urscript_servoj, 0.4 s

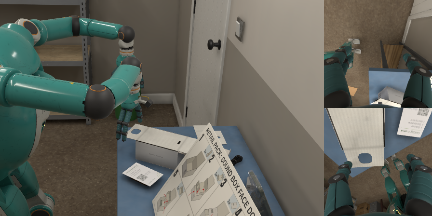R joints 91 40 -72 98 -94 88 16, 449 -40 119, 0 1 -100, -50 -87 -1, 126, tips 0 -71 147, 12 73 147, -12 73 147. L joints 57 75 -41 108 85 -94 -135, 437 331 121, 0 -1 -100, 100 2 0, 118, tips 0 68 146, 12 -67 147, -12 -67 147. Torso joints 471. Base. Camera 420 -1280 834, 10 88 -46, 100 -9 4
servoj([1.5851, 0.6917, -1.2552, 1.7067, -1.6340, 1.5352, 0.2873]) # right
rq_move(0) # right
set_thumb([0.000, -0.071, 0.147]) # right
set_index([0.012, 0.073, 0.147]) # right
set_middle([-0.012, 0.073, 0.147]) # right
servoj([0.9963, 1.3095, -0.7110, 1.8874, 1.4778, -1.6394, -2.3631]) # left
rq_move(16) # left
set_thumb([0.000, 0.068, 0.146]) # left
set_index([0.012, -0.067, 0.147]) # left
set_middle([-0.012, -0.067, 0.147]) # left
set_torso([0.471])
set_base([0.000, 0.000, 0.0000])

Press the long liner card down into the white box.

servoj([1.5848, 0.6879, -1.2522, 1.6730, -1.6355, 1.5364, 0.3791]) # right
rq_move(8) # right
set_thumb([0.000, -0.070, 0.145]) # right
set_index([0.012, 0.070, 0.147]) # right
set_middle([-0.012, 0.070, 0.147]) # right
